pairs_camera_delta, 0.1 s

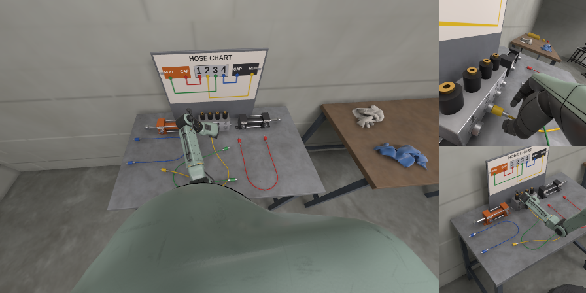R -56 -87 959, -2 26 97, 100 -6 3, 19, tips 19 29 149, 20 83 150, 8 52 89, -13 48 79. Base. Head -20 57. Camera 831, 0 -54 -84

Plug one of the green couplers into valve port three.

position x=+10 y=+8 z=-28 rotation rx=-0.8 ry=-0.7 rz=-8.4 thumb thumb_x=+0 thumb_y=+0 thumb_z=+0 index index_x=+0 index_y=+0 index_z=-1 middle middle_x=+0 middle_y=+0 middle_z=+0 ring ring_x=+0 ring_y=+0 ring_z=+0 | base forward=+0 left=+0 turn_left=+0.0
